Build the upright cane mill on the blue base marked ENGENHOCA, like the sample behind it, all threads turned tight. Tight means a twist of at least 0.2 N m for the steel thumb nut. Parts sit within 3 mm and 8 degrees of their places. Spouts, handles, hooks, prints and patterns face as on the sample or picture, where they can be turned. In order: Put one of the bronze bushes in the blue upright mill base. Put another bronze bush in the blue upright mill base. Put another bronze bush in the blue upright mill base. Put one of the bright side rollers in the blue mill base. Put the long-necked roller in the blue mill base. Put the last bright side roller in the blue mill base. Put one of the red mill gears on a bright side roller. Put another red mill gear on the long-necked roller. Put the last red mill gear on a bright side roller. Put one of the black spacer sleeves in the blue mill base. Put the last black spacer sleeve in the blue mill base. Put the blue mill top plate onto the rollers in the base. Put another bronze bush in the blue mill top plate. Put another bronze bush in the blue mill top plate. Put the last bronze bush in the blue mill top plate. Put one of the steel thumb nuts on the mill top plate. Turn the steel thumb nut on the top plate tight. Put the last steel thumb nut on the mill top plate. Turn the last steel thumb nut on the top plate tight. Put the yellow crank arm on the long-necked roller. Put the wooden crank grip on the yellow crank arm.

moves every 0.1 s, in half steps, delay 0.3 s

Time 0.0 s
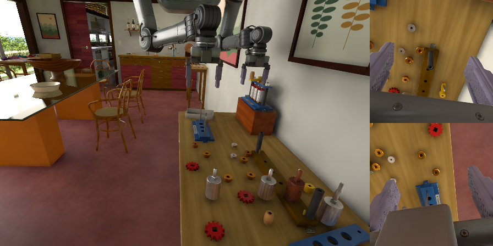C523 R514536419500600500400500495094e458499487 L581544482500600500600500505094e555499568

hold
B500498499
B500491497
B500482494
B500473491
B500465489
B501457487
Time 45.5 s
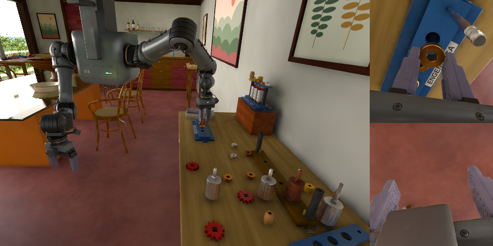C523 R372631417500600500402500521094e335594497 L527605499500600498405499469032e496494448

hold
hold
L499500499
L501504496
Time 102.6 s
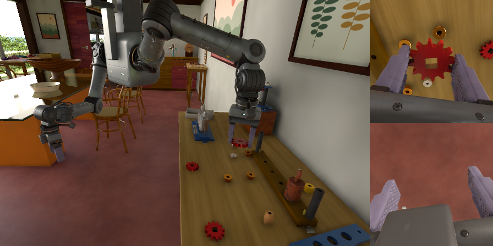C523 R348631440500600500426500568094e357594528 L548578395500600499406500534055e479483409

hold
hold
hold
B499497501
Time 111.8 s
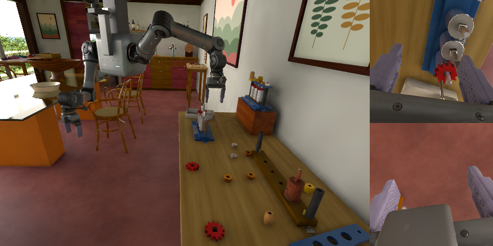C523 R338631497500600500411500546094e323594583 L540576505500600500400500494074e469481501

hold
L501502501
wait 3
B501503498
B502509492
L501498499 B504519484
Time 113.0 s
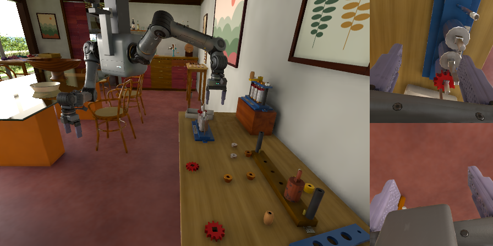C523 R338631495500600500413500549094e325594582 L541576496500600500400500498074e470482496

B515557453
B516561449
B516563447
B516564447
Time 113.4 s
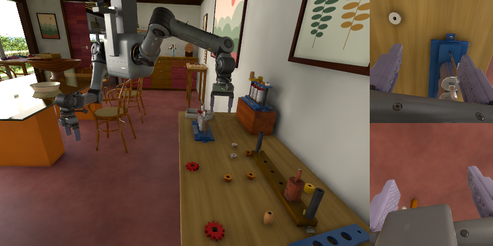C523 R342631486500600500419500559094e338594575 L543576463500600500400500510074e472482473

B516563448
B516560450
B515556453
B513551457
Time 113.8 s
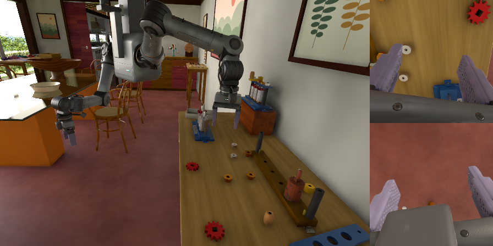C523 R344631474500600500430500571094e355594562 L539576418500600500403500526074e471482441

B511544463
B509536470
B506528477
B501514485
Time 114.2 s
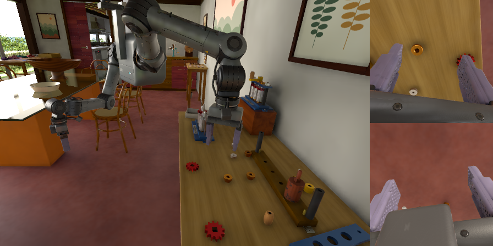C523 R344631463500600500441500581094e369594548 L529576380500600500408500540074e464482411

B498503493
hold
hold
hold
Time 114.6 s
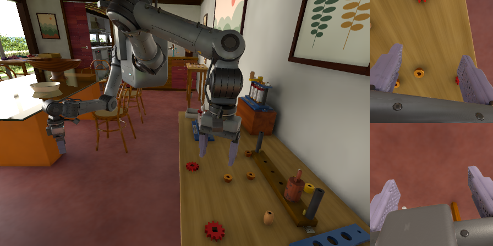C523 R344631458500600500446500584094e374594541 L523575364500600500411501545074e460482397

hold
hold
hold
hold
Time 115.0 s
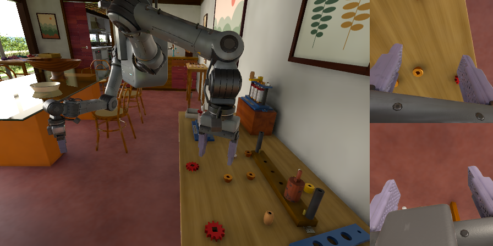C523 R344631460500600500446500584094e375594542 L523576365500600500411500545074e460482398

hold
L501518484500494500500
L500540467500488500500
L501562455500484500500
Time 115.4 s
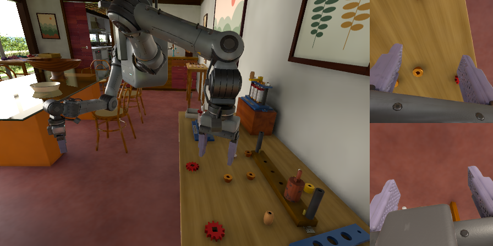C523 R344631460500600500446500584094e375594542 L523576365500600500411500545074e460482398

L503578448500482500500
L503586448500482500500
L503586448499480499500
L501588449499482499500
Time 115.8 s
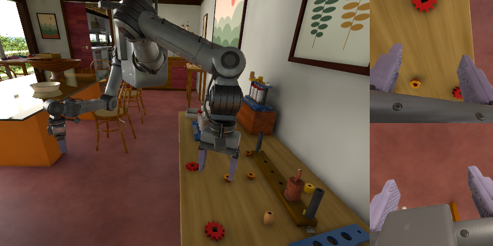C523 R344631460500600500446500584094e375594542 L523586357500600500407500536074e464486396

L501584455499484499500
L503570470497490500500
L502552486499494501500
L500528494
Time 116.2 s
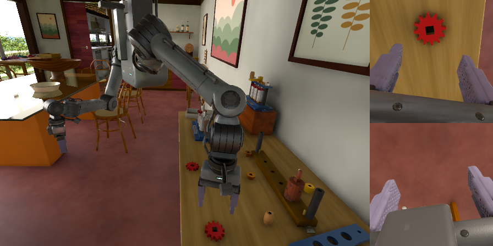C523 R344631460500600500446500584094e375594542 L524606346500600500403500523074e474497393

hold
L500500500
hold
hold
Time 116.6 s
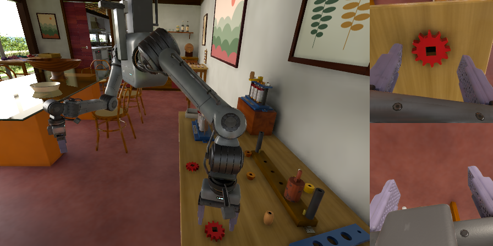C523 R344631460500600500446500584094e375594542 L524615343499600500402499519074e480505392

hold
L500518500
L500538500
L501540501
L501532501
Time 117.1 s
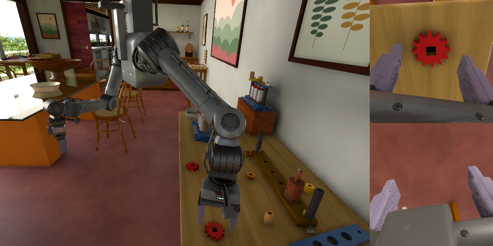C523 R344631460500600500446500584094e375594542 L524615343500600500402500519074e480505392

L501518499
hold
hold
hold
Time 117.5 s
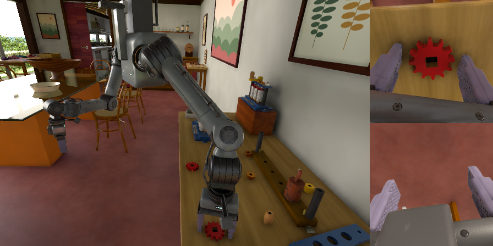C523 R344631460500600500446500584094e375594542 L524623343500600500402500519074e482510392

hold
hold
L499500501
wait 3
L500500500500500500469
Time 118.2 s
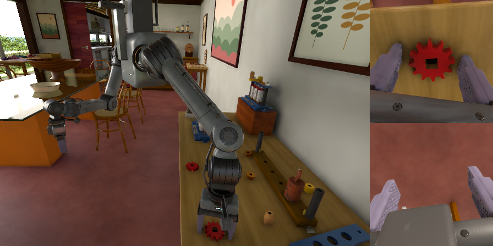C523 R344631460500600500446500584094e375594542 L524623343500600500402500519074e482510392

hold
hold
hold
hold
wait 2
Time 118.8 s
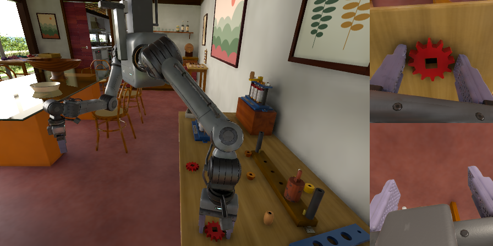C523 R344631460500600500446500584094e375594542 L524623343500600500402500519057e482510392

hold
L500474503
L499446510500502500500
L501424523500504500500
L503410538501506499500
L503406549501508499500
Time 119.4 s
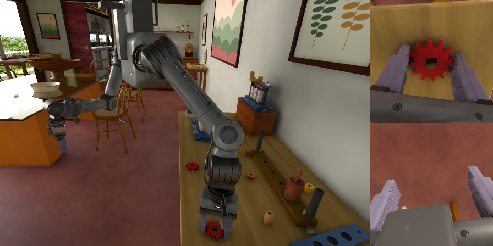C523 R344631460500600500446500584094e375594542 L524621344500600500402500519055e481509392

L503408552500508500500e461438513
L505408554501508501500e465440517
L505408554501508501500e467446518
L505410554503508500500
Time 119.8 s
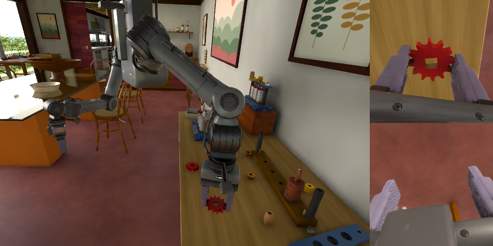C523 R344631460500600500446500584094e375594542 L524603351501600499403501523055e471496393

L503414552503508500500
L501434545501508501500
L503458535
L502480521
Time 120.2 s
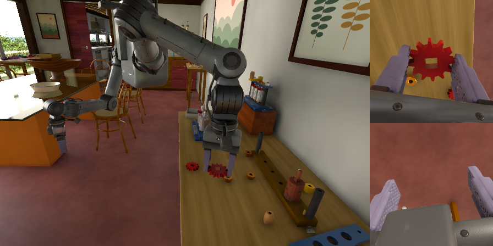C523 R344631460500600500446500584094e375594542 L525582363500600499404500529055e463484397

L500494506500502500500
hold
L500500500
B500499501
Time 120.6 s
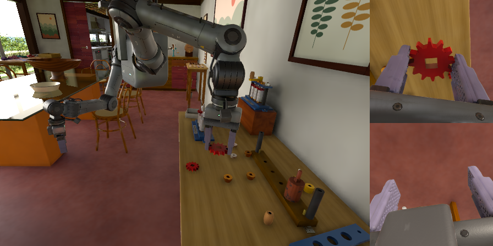C523 R344631460500600500446500584094e375594542 L525572371500600500405500532055e460479399

B500494507
B500484518
L500500503 B501471530
B502460542
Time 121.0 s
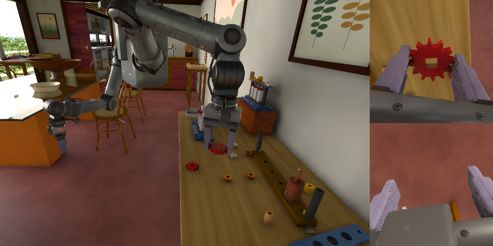C523 R344631460500600500446500584094e374594542 L525572371500600500406500533055e460479399

B503451552
B504445559
B504440564
B505438567
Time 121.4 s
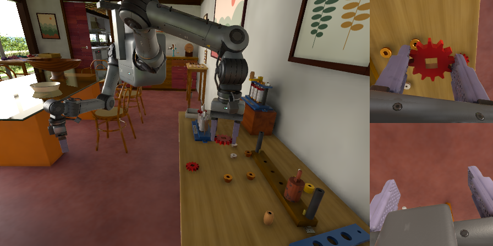C523 R344631461500600500439500579094e367594546 L533571389500600500403500525055e465479411

B505437568
L499500499 B505439567
B504443562
B504450555
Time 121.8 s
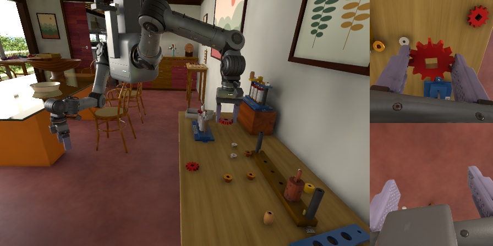C523 R343631466500600500425500566094e349594553 L542572431500600500400500505055e471479439

B503458546
B502467535
B501478523
B500490511
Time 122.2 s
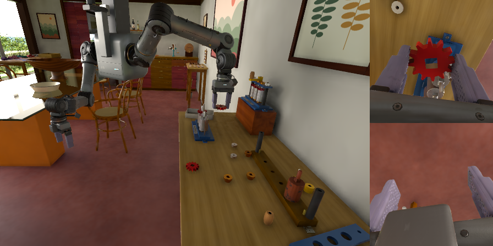C523 R341631469500600500413500550094e330594556 L543572474500600499401500486055e472479468

hold
hold
hold
hold
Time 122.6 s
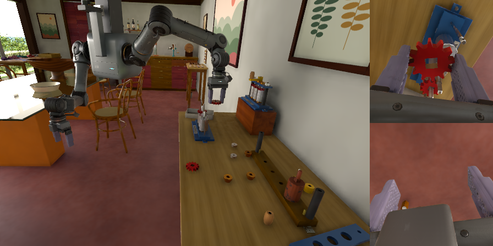C523 R339631470500600500410500543094e322594556 L540572491500600499402500478055e470479479

hold
hold
hold
hold
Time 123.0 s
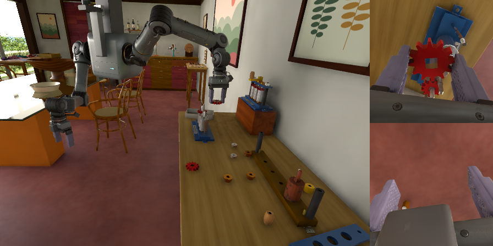C523 R340631470500600500410500543094e322594556 L541572490500600500402500478055e470479479

L487494520500504500500
L470488543500510500500
L455484562500516500500e474484495
L447486574501518501500e473474502
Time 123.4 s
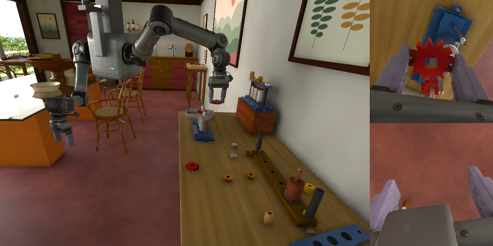C523 R340631470500600500410500543094e322594556 L541572490500600500402500478055e470479479

L453508568501516501500e486492498
L464534554501514501500e500514492
L480542530
L493540510
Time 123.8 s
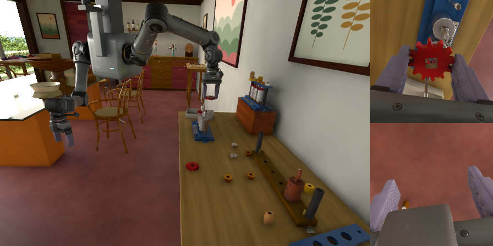C523 R340631470500600500410500543094e322594556 L532569503500600499401500489055e465476478

L499524501
hold
hold
hold
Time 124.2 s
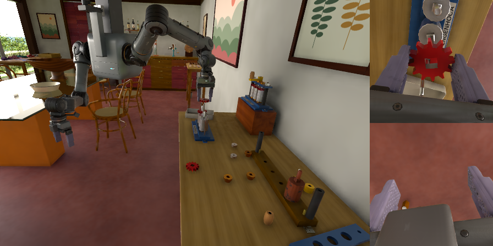C523 R340631470500600500410500543094e322595556 L527577510500600500400500495055e467479477

hold
L503498500
L504498498
hold
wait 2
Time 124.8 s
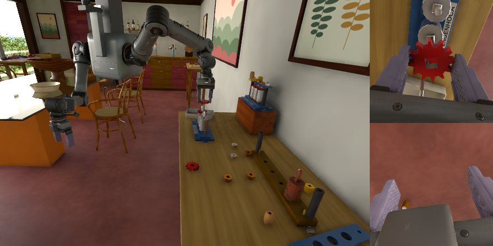C523 R340631470500600500410500543094e322595556 L527578511500600500400500495055e467480477

L497510500500502500500
L497522500
L499534501
L500540500
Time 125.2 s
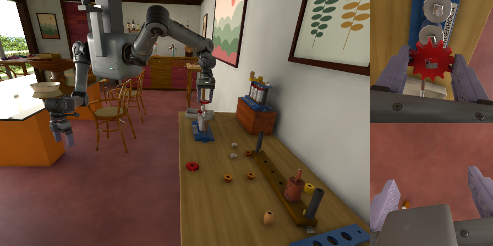C523 R340631470500600500410500543094e322595556 L527578510500600500400500495055e467480477

L501540499500500497500
L500538500
L499530501500500500500
L500520500
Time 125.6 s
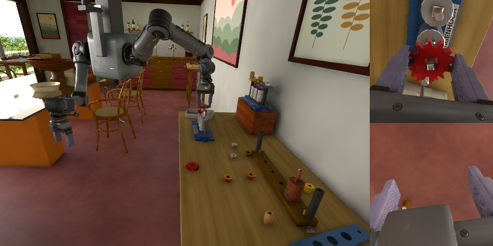C523 R340631470500600500410500543094e322595556 L527586510500600500400500496055e469483477

hold
hold
hold
L501502499
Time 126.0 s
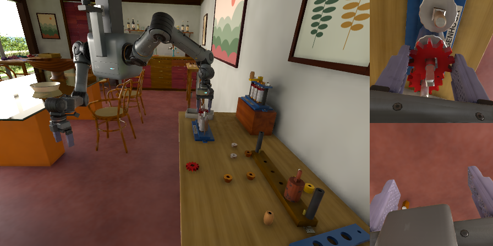C523 R340631470500600500410500543094e322594556 L527592511500600500400500496055e471486476

L501506499
L501508499
L500508500
L500508500
L500508500
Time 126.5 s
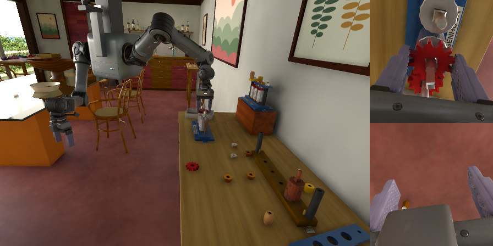C523 R340631470500600500410500543094e322595556 L527593510500600500400500496055e472486476

L500508500
L500510500
L500510500
L500508500
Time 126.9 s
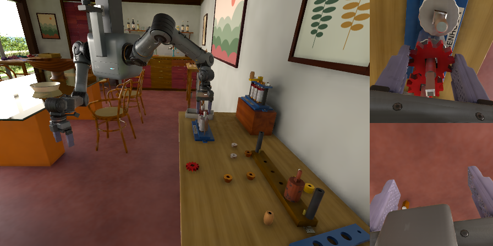C523 R340631470500600500410500543094e322594556 L527595510500600500400500496055e472487476

L500506500
hold
hold
hold
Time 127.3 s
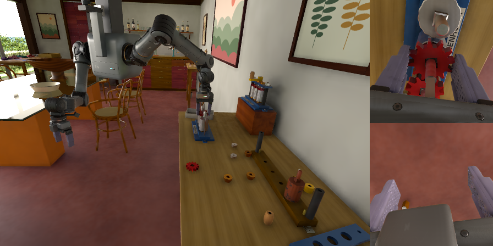C523 R340631470500600500410500543094e322595556 L527597510500600500400500496055e473488476

L501502499500498500510
hold
hold
hold
L500500500
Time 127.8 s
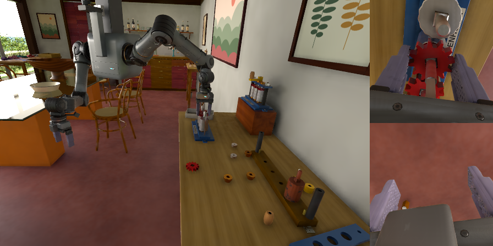C523 R340631470500600500410500543094e322594556 L527597510500600500400500495055e474488477

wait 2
L498476496500500500509
L497452486500498500500
L493444461500492500500
L488446434500486500500
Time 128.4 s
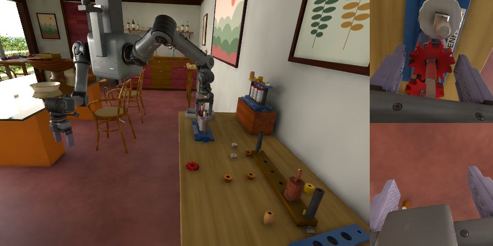C523 R340631470500600500410500543094e322595556 L527598510500600500400500495065e474488477

L483452416500482500500
L481462409500480500500
L483476404500478500500
L483492402499478501500e469480501
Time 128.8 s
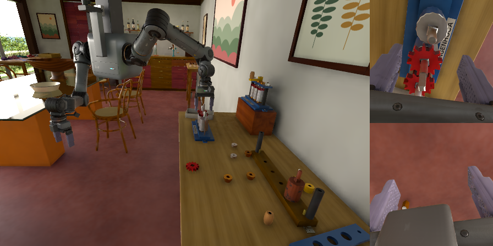C523 R340631470500600500410500543094e322595556 L525586502500600500401500489074e465482475

L481510403499478501500e482490499
L483526404500478500500e490504493
L483536407500480500500e495514490
L483542410500480500500e501518490
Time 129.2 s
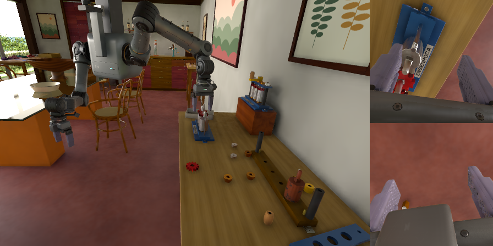C523 R340631470500600500410500543094e322595556 L521581481500600500404500473074e455476474

L484544411500480500500
L483544410499480499500
L483544410499480499500
L483544410499480499500
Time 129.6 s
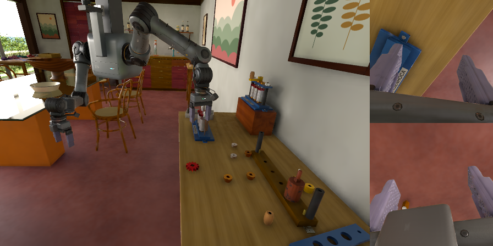C523 R340631470500600500410500543094e322594556 L517588460500600500409500458074e454479472

L484542411500480500500
L484544411500480500500
L486548416499482499500
L486552427499484499500
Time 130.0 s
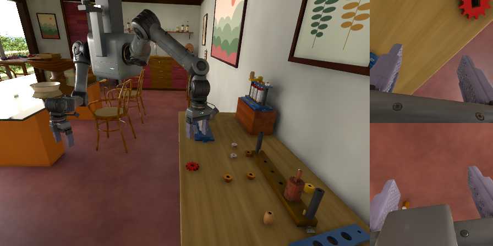C523 R340631470500600500410500543094e322594556 L514598439500600500417500444074e457486469

L491552454500490500500
L497546480499496501500
L501526496
L500508500499500499500
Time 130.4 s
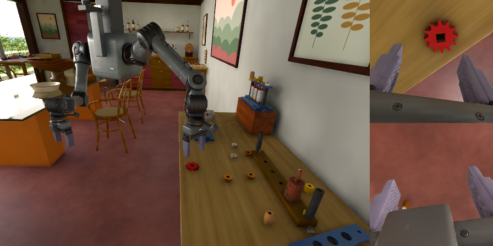C523 R340631470500600500410500543094e322594556 L510609421500600501426501433074e462498467

hold
hold
L500518500
L500538500
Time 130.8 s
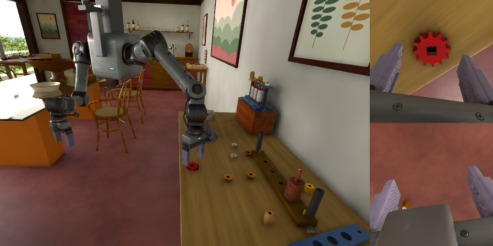C523 R340631470500600500410500543094e322594556 L510615418500600500428500431074e464503466

L501540501
L501532501500498500500e501532496
L500518500
hold
